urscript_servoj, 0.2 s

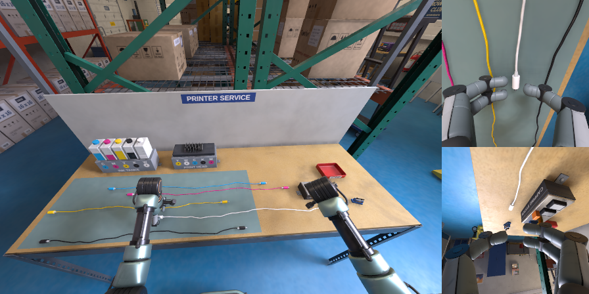R joints -5 32 116 -8 -98 -16, 438 -497 988, 23 -63 -74, 94 35 0, 22, tips 0 -20 129, 12 19 131, -12 19 131. L joints 8 -1 99 -8 -107 -3, 459 262 888, 0 12 -99, -100 1 0, 22, tips 0 20 130, 12 -19 130, -12 -19 130. Torso joints 819. Base. Camera 137 -6 1588, 75 -5 -66, -6 -100 0
servoj([-0.0838, 0.5635, 2.0200, -0.1455, -1.7149, -0.2737]) # right
rq_move(210) # right
set_thumb([0.000, -0.020, 0.129]) # right
set_index([0.012, 0.019, 0.131]) # right
set_middle([-0.012, 0.019, 0.131]) # right
servoj([0.1463, -0.0124, 1.7297, -0.1408, -1.8699, -0.0518]) # left
rq_move(210) # left
set_thumb([0.000, 0.020, 0.130]) # left
set_index([0.012, -0.019, 0.130]) # left
set_middle([-0.012, -0.019, 0.130]) # left
set_torso([0.819])
set_base([0.000, 0.000, 0.0000])

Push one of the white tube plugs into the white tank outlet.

servoj([-0.0846, 0.5641, 2.0208, -0.1453, -1.7151, -0.2729]) # right
rq_move(209) # right
set_thumb([0.000, -0.021, 0.129]) # right
servoj([0.1448, -0.0103, 1.7303, -0.1331, -1.8666, -0.0489]) # left
rq_move(209) # left
set_thumb([0.000, 0.021, 0.130]) # left
set_index([0.012, -0.019, 0.131]) # left
set_middle([-0.012, -0.019, 0.131]) # left
set_base([0.000, 0.000, -0.0001])
